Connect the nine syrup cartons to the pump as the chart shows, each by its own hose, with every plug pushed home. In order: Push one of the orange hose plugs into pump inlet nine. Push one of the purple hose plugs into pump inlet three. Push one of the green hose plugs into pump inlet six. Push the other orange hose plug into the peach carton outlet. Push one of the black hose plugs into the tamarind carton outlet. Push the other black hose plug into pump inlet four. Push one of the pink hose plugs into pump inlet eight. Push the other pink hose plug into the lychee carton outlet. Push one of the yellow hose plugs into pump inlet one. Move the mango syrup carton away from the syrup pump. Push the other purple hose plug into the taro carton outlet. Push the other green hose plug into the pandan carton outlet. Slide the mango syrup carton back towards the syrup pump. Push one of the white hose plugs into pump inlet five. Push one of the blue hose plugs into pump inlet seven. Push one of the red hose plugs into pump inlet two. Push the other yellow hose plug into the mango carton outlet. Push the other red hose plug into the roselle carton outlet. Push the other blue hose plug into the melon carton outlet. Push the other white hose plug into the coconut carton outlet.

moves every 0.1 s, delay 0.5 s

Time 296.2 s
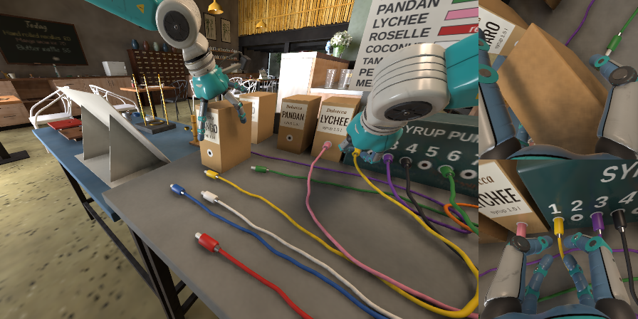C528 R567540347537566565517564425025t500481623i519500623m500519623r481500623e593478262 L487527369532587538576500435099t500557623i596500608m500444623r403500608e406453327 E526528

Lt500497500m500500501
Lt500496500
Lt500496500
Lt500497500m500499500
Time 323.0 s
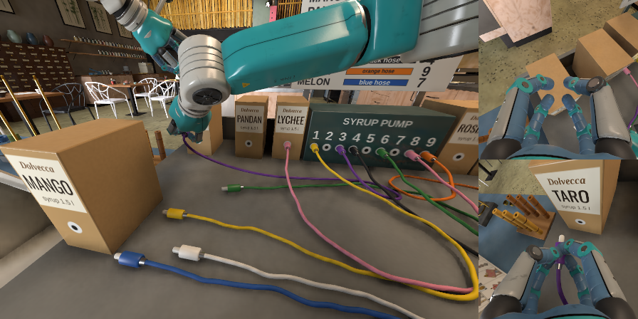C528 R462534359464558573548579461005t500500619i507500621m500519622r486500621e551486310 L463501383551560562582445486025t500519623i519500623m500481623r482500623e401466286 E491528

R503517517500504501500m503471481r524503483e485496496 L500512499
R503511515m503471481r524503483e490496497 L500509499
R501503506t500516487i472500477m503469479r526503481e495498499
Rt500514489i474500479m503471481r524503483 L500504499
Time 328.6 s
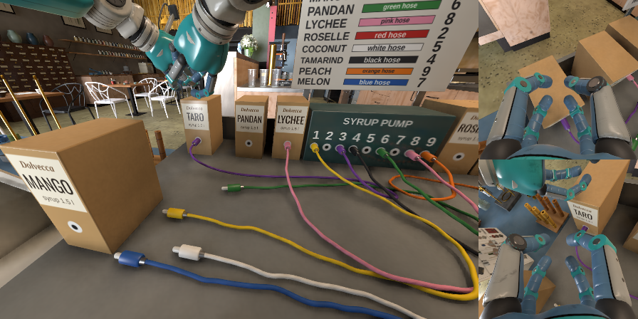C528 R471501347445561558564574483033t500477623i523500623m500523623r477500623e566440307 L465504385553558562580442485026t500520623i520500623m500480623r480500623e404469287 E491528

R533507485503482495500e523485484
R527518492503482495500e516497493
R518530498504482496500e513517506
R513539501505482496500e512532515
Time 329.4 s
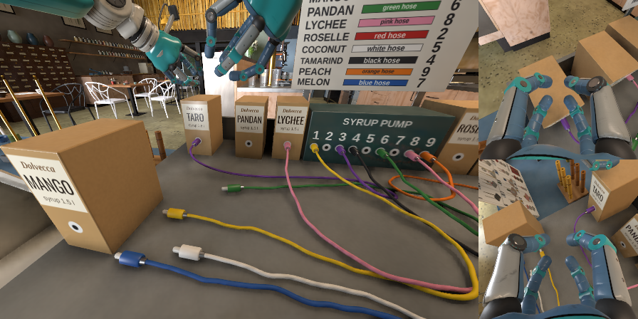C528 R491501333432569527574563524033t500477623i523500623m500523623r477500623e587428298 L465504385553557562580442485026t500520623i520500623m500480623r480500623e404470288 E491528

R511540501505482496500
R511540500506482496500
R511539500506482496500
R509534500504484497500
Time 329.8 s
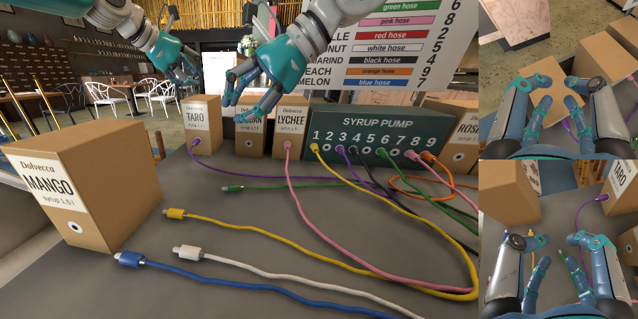C528 R496517333431571514568558545033t500477623i523500623m500523623r477500623e592443303 L465504385553558562580442485026t500520623i520500623m500480623r480500623e404469287 E491528

R507527500503487498500
R504515499502493498500
R502504499501498499500
hold
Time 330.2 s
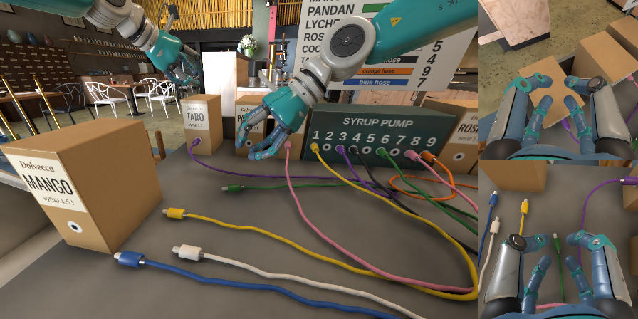C528 R501538333434575499555549568033t500477623i523500623m500523623r477500623e597469306 L465503385553558562580442485026t500520623i520500623m500480623r480500623e403469287 E491528

hold
R491503498
R481508497
R478511496
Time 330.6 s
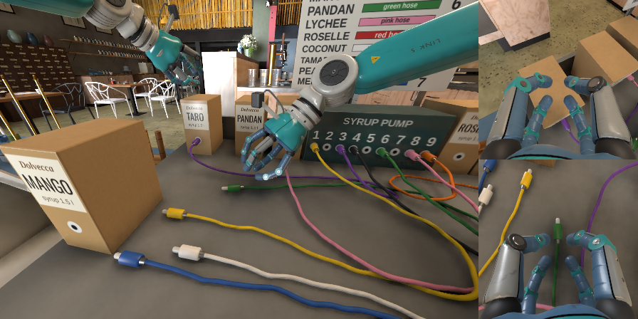C528 R503546333436577493547546575033t500477623i523500623m500523623r477500623e596476306 L465504385553558562580442485026t500520623i520500623m500480623r480500623e403469287 E491528

R481511496
R488511497
R494510498
R498510499
R500509499
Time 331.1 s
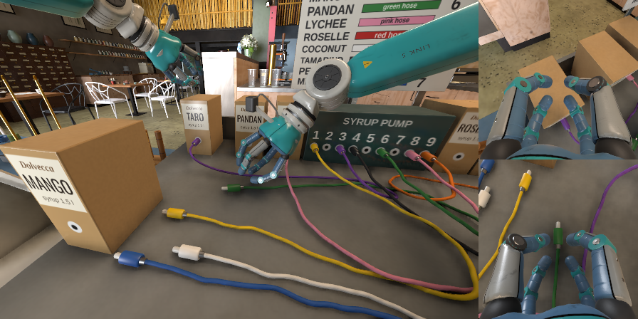C528 R498549332436577493547546576033t500477623i523500623m500523623r477500623e591478308 L465504385553558562580442485026t500520623i520500623m500480623r480500623e404469287 E491528

R500505499
hold
Rr498500500
Rm500501501
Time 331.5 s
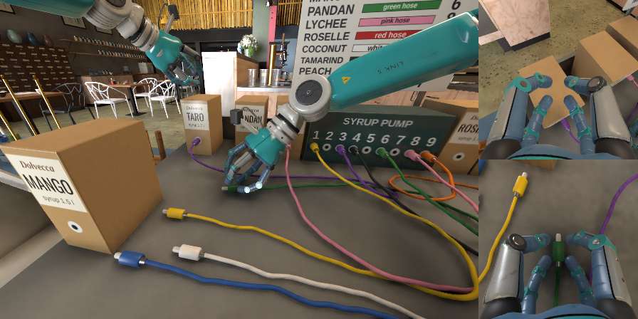C528 R494553332436577493547546576033t500477623i523500623m500523623r477500623e588481309 L465504385553558562580442485026t500520623i520500623m500480623r480500623e404469287 E491528

Rt500504500i497500501m500497501r503500501
Rt500505500i496500500
Rt500505500i495500500m500496500r504500500
Rt500505500i495500500m500499500r500500499
Rt500505500i495500500m500501500r499500500
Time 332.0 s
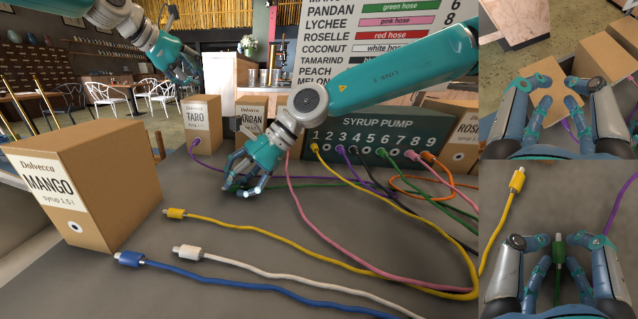C528 R493556332436577494547546576032t500477623i523500623m500522623r478500623e587483309 L465504385553558562580442485026t500520623i520500623m500480623r480500623e404469287 E491528

Rt500505500i495500500m500501500
Rt500505500i495500500
Rt500505500i495500500
Rt500505500i495500500
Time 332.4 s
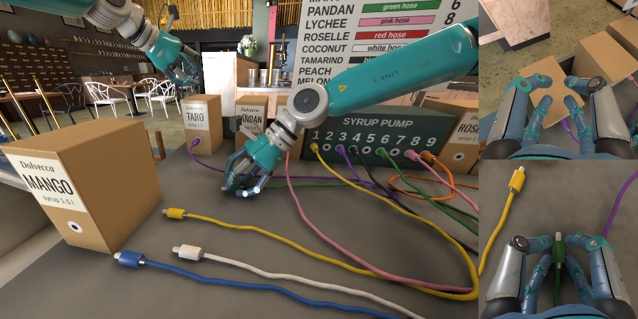C528 R493556332436577494547546576024t500482623i519500623m500520623r481500623e587483309 L465504385553558562580442485026t500520623i520500623m500480623r480500623e404469287 E491528

Rt500505500i494500500
R501499499t500500499i494500500
R501496499t500501499i498500499m500499500r501500500
R500492499t500510495i487500492m500486494r514500494e500492501
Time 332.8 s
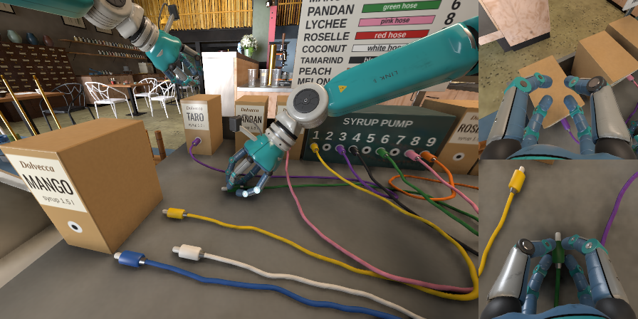C528 R493556332436577494547546576019t500487623i515500623m500520623r480500623e587483309 L465504385553558562580442485026t500520623i520500623m500480623r480500623e404469287 E491528

R500485500t500508496i490500493m500489495r511500495
R500479500t500507496i491500494m500489495r511500495
R500475499t500507496i490500494m500489495r511500495
R500474499i489500493m500488494r513500494
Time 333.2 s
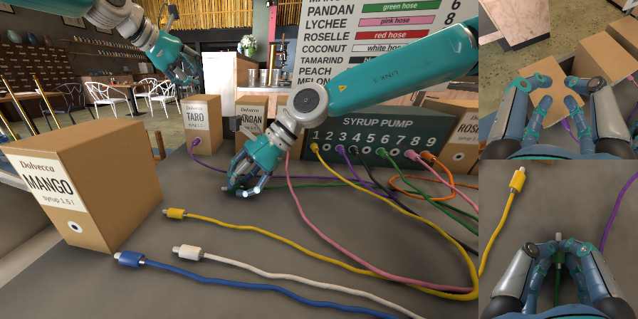C528 R493556332436577493547546576016t500491624i510500624m500521623r480500623e587483309 L465504385553558562580442485026t500520623i520500623m500480623r480500623e404469287 E491528

R500482499t500508495i488500492m500486493r514500493
R500492499t500509495i486500492m500485493r515500493
Rt500510494i486500491m500484492r516500492
Ri484500490m500483492r517500491
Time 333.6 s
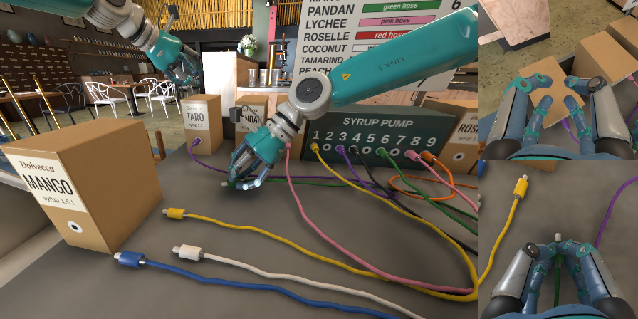C528 R494551332436577494547546576011t500494622i507500622m500518622r482500623e588478309 L465504385553558562580442485026t500520623i520500623m500480623r480500623e404469287 E491528

Rt500511493i483500489m500482491r519500490
Rt500512492i482500488m500481490r520500489
Rt500513492i481500487m500480489r521500488
Rt500513491i480500486m500479488r522500487
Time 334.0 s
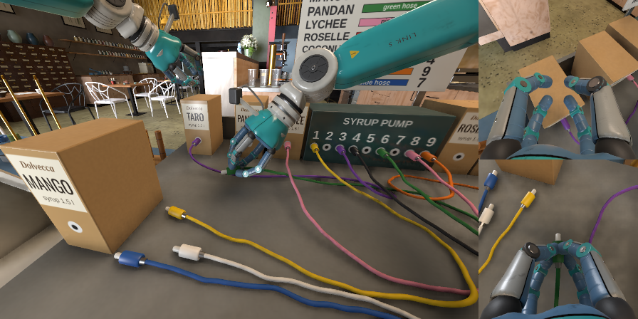C528 R494544332436577493547546576010t500494622i506500622m500517622r482500622e589474309 L465504385553558562580442485026t500520623i520500623m500480623r480500623e404469287 E491528

Rt500514491i479500485m500478487r523500487
Rt500515490i478500484m500477486r524500486
R500493497500502501500i477500483m500476486r525500485 L503498499
R499484494499507501500t500516489i476500482m500475485r526500484 L506499498
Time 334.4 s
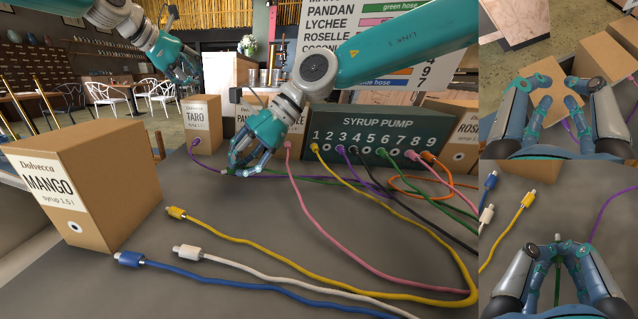C528 R494544332436577493547546576009t500495621i506500621m500517622r483500622e589474309 L465504385553558562580442485026t500520623i520500623m500480623r480500623e404469287 E491528

R499476492497511502500t500516488i475500480m500474483r527500483 L509499497
R499470490496514503500t500517488m500473483r527500482 L511499497
R499467489496516503500t500518487i474500478m500472481r528500481e499453495 L513499497500501500500
R498466488496516502500t500518486i473500477r529500480e491444493 L515499496
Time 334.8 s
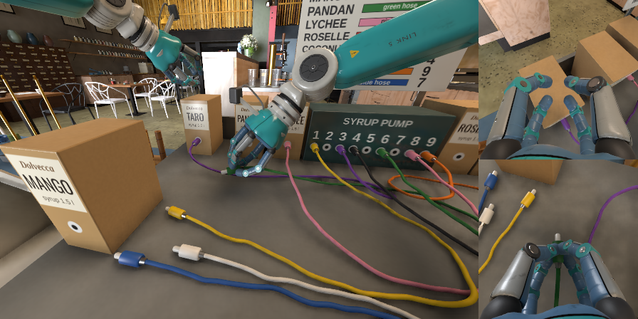C528 R494543332436577494547546575008t500495621i506500621m500517622r483500622e589473309 L465504385553558562580442485026t500520623i520500623m500480623r480500623e404469287 E491528

R498468489496515502500e488444490 L515499496
R499471489496514502500e491460490 L516499496
R500472489496514502500t500520484i471500474m500469477r532500477e504483492 L517499497
R500471490496515503500i470500473m500468476r532500476e515497493 L518499497501501500500
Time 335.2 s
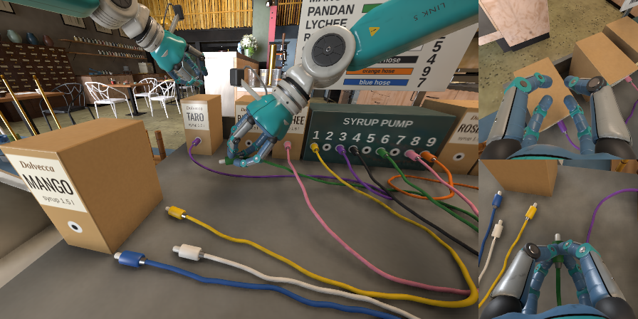C528 R493533329433574502558551564007t500496621i506500621m500517622r483500622e590458307 L469504385553558562580442485026t500520623i520500623m500480623r480500623e406469288 E491528

R499468490496516503500t500521483i469500471m500467475r533500475e515500494 L518499496
R498466489496517503500i468500470m500466474r534500474e511497494 L519499495
R498465489496517503500t500522482i468500469m500465473r534500473e507493494 L519498496
R499467489496516503500t500522481i467500468m500465472r535500472e503489494 L519498496
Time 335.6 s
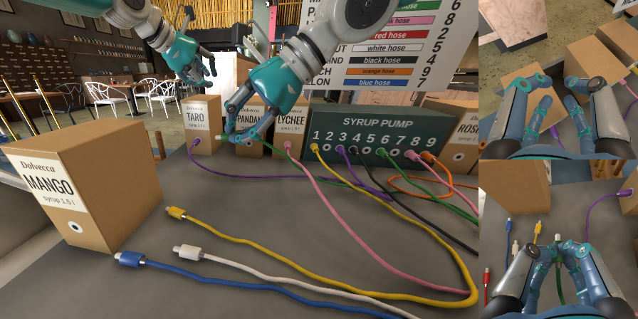C528 R493521325432573512568555549007t500496621i506500621m500517622r483500622e587442304 L475504384554558562580442485026t500520623i520500623m500480623r480500623e409468289 E491528

R500470491496516503500t500523480i466500466m500464470r536500470 L519498496500501500500
R501480496496517503500i466500465m500463469 L519498496
R503492504497517504500t500524479i465500464m500463468r537500468 L519499496
R505500515498516504500t500519485i470500473m500468477r531500477 L519499496
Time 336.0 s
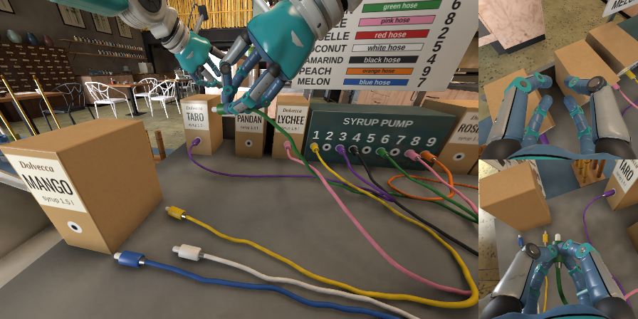C528 R492506321434571526575561526007t500497620i506500621m500517622r484500622e594439300 L484504382554557562580442484026t500520623i520500623m500480623r480500623e414467290 E491528

R506505523499516504500t500516488i473500478m500472481r528500481 L518500496
R505513523500517505500e496517509 L516501496
R505521520500517505500e494523511 L514502497500501500500
R505527519500517505500e493530513 L512503497
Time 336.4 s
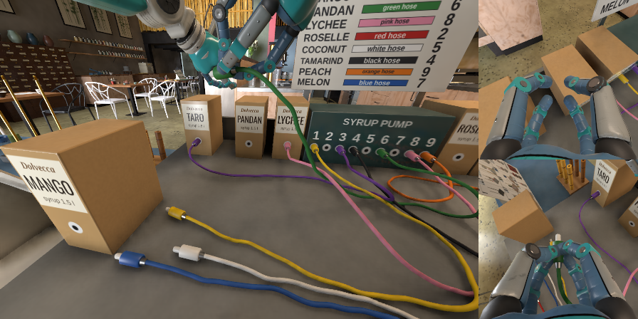C528 R492497319438569537576565506006t500497620i506500621m500517622r484500622e594437299 L492505381555557561580442483026t500520623i520500623m500480623r480500623e419467291 E491528

R504529518500518505500e490531513 L509504498
R503529516501518505500e487530512 L506503498
R503529516501517505500 L504504498
R503529516501517505500 L503503499
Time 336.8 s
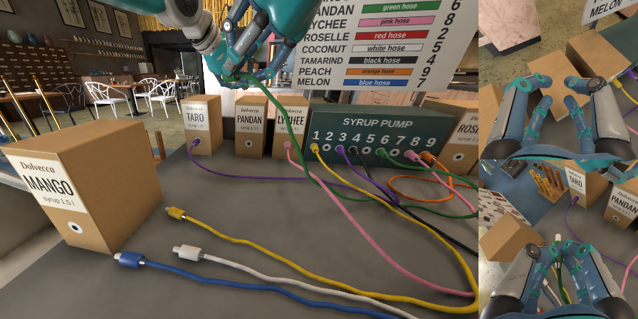C528 R495500327444566550571570487006t500498620i506500621m500517622r484500622e593442302 L499505380555557561580442483026t500520623i520500623m500480623r480500623e424466291 E491528

R504529517501518505500e485531508 L502504499e502503500
R504529517501518505500e482525506 L501504499e502501500
R503529517501517505500e482525505 L501504498e503499500
R503529516501517505500e483529503 L501504498e501502500
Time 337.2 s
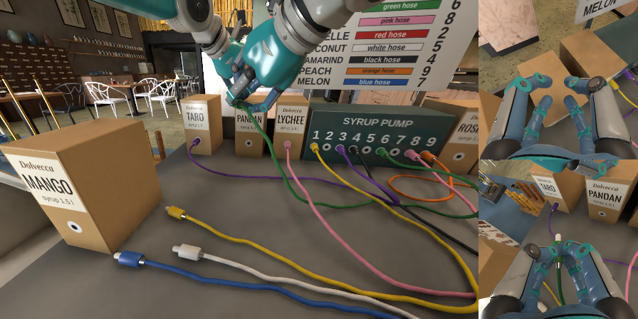C528 R497512336455562564559575470006t500498620i506500621m500517622r484500622e589455307 L504507379555557560580442482026t500520623i520500623m500480623r480500623e428468291 E491528

R504529516501516505500e484530501 L500504499e500504500
R503526518501513504500 L500504499
R504523519500510502500 L500504499
R505519519500506501500 L500505499
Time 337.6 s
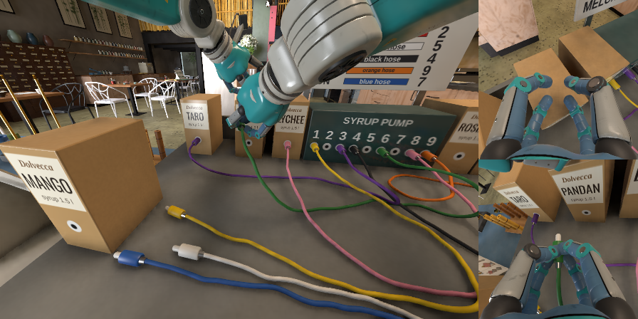C528 R499525344469558575543579457005t500498620i506500621m500517622r484500622e583468310 L504510379555557561580442482026t500520623i520500623m500480623r480500623e429468291 E491528

R504515518 L500504499
R503508511
hold
hold
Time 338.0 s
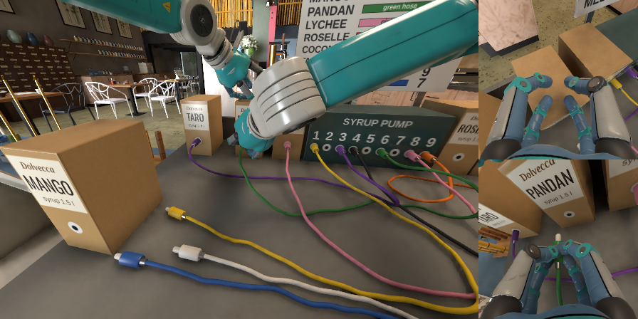C528 R500539352483555582527582450005t500498620i506500621m500517622r484500622e576480311 L505512379555557561580442482026t500520623i520500623m500480623r480500623e429470291 E491528

Lm500497501
Lr498500501
hold
R499498500
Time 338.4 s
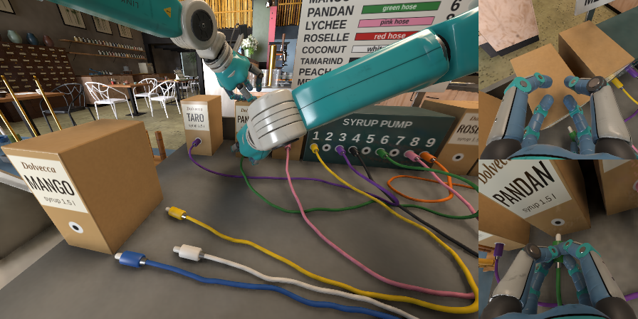C528 R502546360487555582523583448005t500498620i506500621m500517622r484500622e575486311 L504513379555557561580442482024t500520623i520500623m500482623r481500623e429470291 E491528

Lm500496501
hold
Lr497500501
Lm500495501
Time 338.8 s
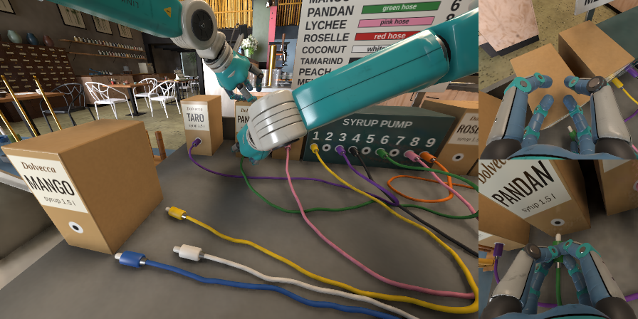C528 R502546360487555582523583449005t500498620i506500621m500517622r484500622e575486311 L504513379555557561580442482024t500520623i520500623m500482623r481500623e429470292 E491528

R501498501
R502497506
R503497510499501501500
R503498511 Lm500494502r496500502
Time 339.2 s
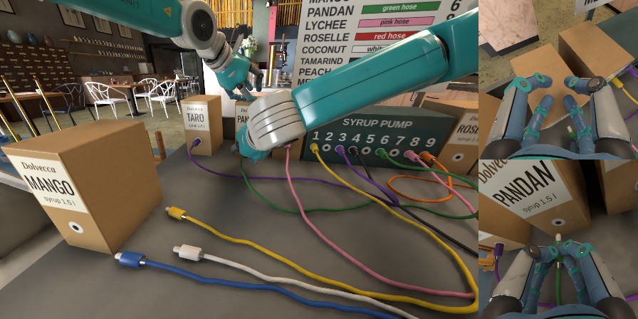C528 R502546360487555582523583449005t500498620i506500621m500517622r484500622e574486311 L504513379555557561580442482024t500520623i520500623m500482623r481500623e429470291 E491528

R503499509
R502498507
R502498507 Lm500494502
R502498508 Lr495500501
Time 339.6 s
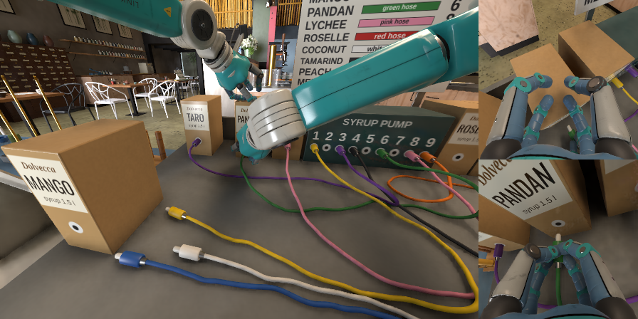C528 R502546361487555582523583449005t500498620i506500621m500517622r484500622e575485311 L504513379555557561580442482024t500520623i520500623m500482622r481500623e429470291 E491528

R503498509m501471480e499496501 Lm500494502
R503498510t500518486i470500473m501468476r531501477 Lm500494502
R504498511t500520483i467500468m500465472r534501473 L500504499
Rt500523480i465500463m500462467r537501468 Lm500494502
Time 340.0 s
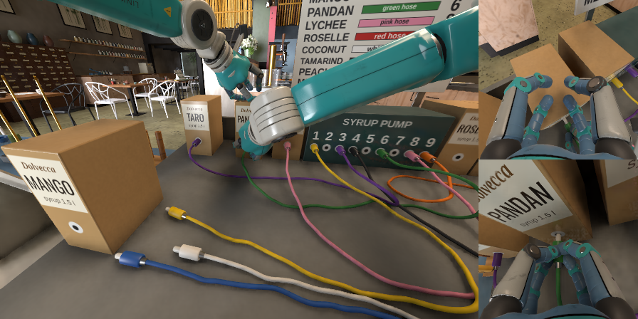C528 R503546365487556582522582448005t500498620i506500621m500517622r484500622e575485311 L505513379555557561580442482025t500520623i520500623m500481623r481500623e429470291 E491528

hold
R503498506
Rt500522480r537501469 Lm500494501
Rt500517487i472500477m500470480r528501481 Lr495500502
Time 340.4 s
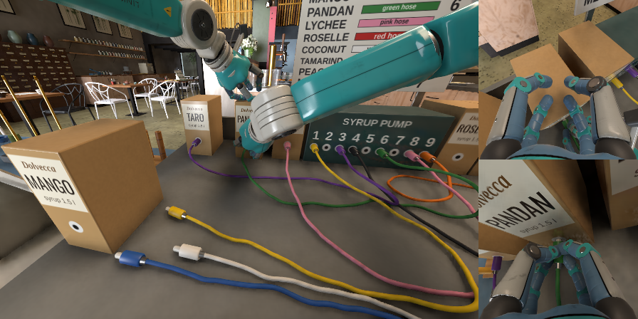C527 R503546368486556581522582447005t500498619i506500621m500517622r484500622e575484311 L505513379555557561580442482026t500520623i520500623m500480623r480500623e429470292 E491528

R502498504t500505497i491500495m500490496r509500496
R502498503t500499500i501500500m500501500r499500500
R501498501t500498500i502500500m500502500r498500500 Lm500493501
R501499500t500497500i502500499m500502500r497500500
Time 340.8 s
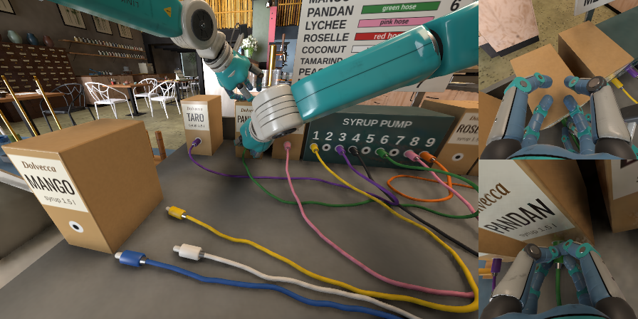C527 R504545369486556581522582447005t500498619i506500621m500517622r484500622e575484311 L505513379555557561580442482026t500520623i520500623m500480624r480500623e429470292 E491528

R500499499t500495500i503500499m500503500r497500500
R499499497t500490501i508500500m500505500r494500500 L500503499m500493502
R499499494t500489502m500506500r493500501 L500501499
R498498491i506500501m500504500r497500500 L500497499
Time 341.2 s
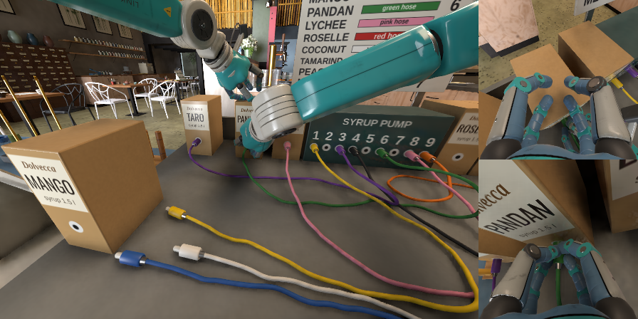C528 R504545369486556582522582447010t500496620i509500623m500519623r482500622e575484311 L505513379555557561580442482025t500520623i520500623m500481623r480500623e429470292 E491528

R497495487t500495502i504500501m500499501r502500501 L500491499m500493502
R496491481m500496501r505500501 L500484499
R495484476m500494500r505500500 L500477499m500502500r501500500
R495481475t500499500m500495500 L500476499m500505499r503500499
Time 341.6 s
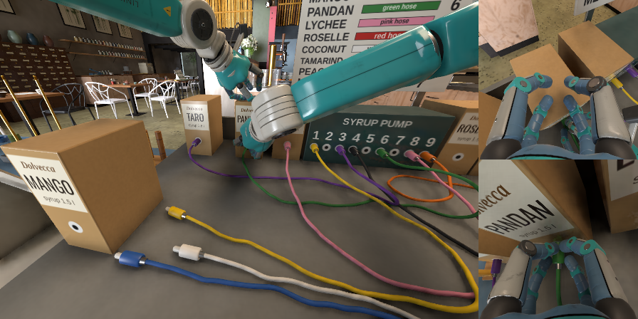C528 R504545368487556582522582448022t500488621i514500622m500523622r477500622e575484311 L505513379555557561580442482026t500520623i520500623m500480623r480500623e429470291 E491528

R497487485e499493501 L500485499r504500499
Rr501500500e497495501 Lm500504499r503500499
Lm500502499
L500498499
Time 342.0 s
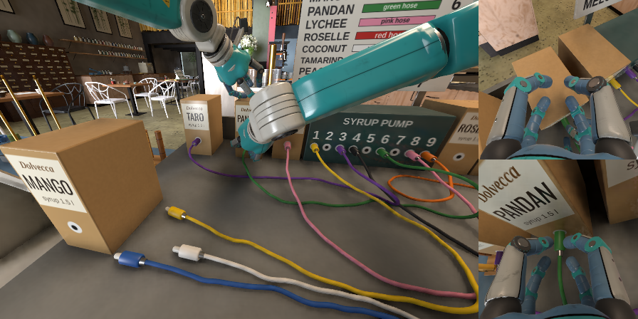C528 R502543361487556582522582448028t500482623i519500623m500523623r478500624e575483311 L505509379555557560580442482032t500520623i520500623m500474625r476500625e429467291 E491528

hold
hold
R500499498
hold
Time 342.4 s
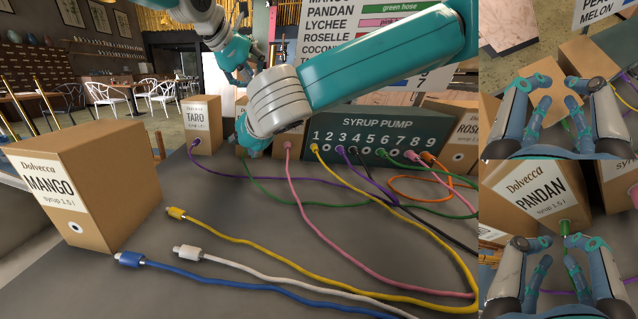C528 R501539356487556582522582448025t500481623i519500623m500519623r480500623e575481311 L505504379555557560580442482027t500520623i520500623m500479624r480500624e429465291 E491528

hold
R500498499
R500490499
R500480499
